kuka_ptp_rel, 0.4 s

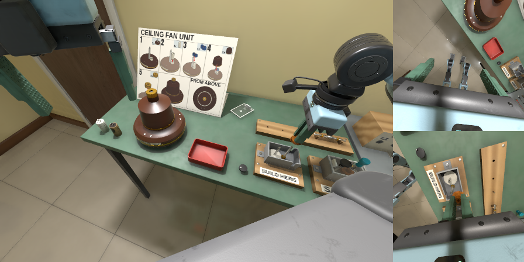R joints 1 101 36 130 101 -89 -8, 366 -378 123, 0 -1 -100, 81 -59 1, 13. L joints 152 25 -87 98 -58 101 -102, 425 77 310, 0 0 -100, 0 -100 0, 110. Torso joints 363. Base. Camera 204 -23 441, 63 -20 -75, -30 -95 0

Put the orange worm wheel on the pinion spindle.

R: PTP_REL {A1 -0.23, A2 0.66, A3 -0.18, A4 2.56, A5 0.02, A6 1.21, A7 2.80}
R: GRIP(0.4)
